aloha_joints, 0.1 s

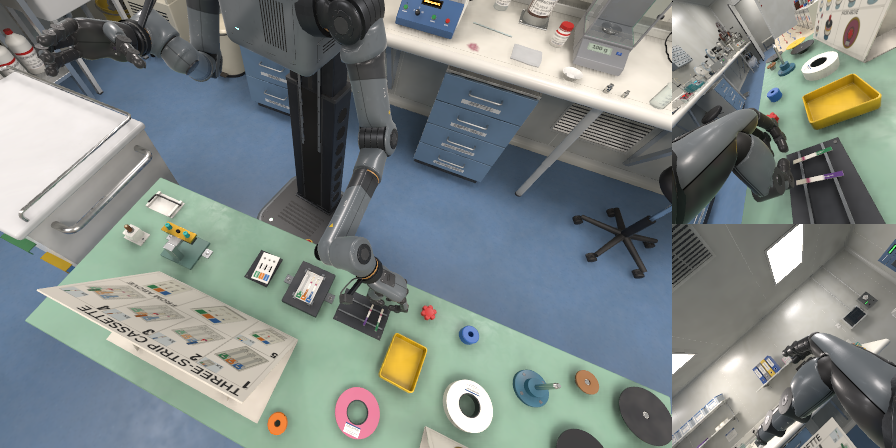R joints 3 15 -35 137 -33 -29 115, 487 -12 504, 50 86 11, 78 -50 38, 96, tips 17 -13 122, 29 106 124, 6 107 125, -18 107 121. L joints -2 23 9 85 -17 -90 105, 405 584 26, 9 9 -99, 39 -92 -5, 1, tips 17 -34 108, 25 -59 109, 6 -44 75, -13 -41 67. Torso joints 773. Camera 683 571 825, -44 -25 -87, -56 83 5
[-0.029, 0.401, 0.165, 1.479, -0.297, -1.577, 1.828, 0.01, 0.017, -0.034, 0.108, 0.025, -0.059, 0.109, 0.006, -0.044, 0.075, -0.013, -0.041, 0.067, 0.050, 0.265, -0.602, 2.389, -0.579, -0.505, 2.007, 1.00, 0.017, -0.013, 0.122, 0.029, 0.106, 0.124, 0.006, 0.107, 0.125, -0.018, 0.107, 0.121, 0.773]

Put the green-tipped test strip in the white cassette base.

[-0.020, 0.403, 0.164, 1.468, -0.298, -1.575, 1.829, 0.00, 0.017, -0.034, 0.108, 0.025, -0.058, 0.109, 0.006, -0.044, 0.074, -0.013, -0.041, 0.066, 0.051, 0.265, -0.602, 2.388, -0.579, -0.505, 2.007, 1.00, 0.017, -0.013, 0.122, 0.029, 0.106, 0.124, 0.006, 0.107, 0.125, -0.018, 0.107, 0.121, 0.773]
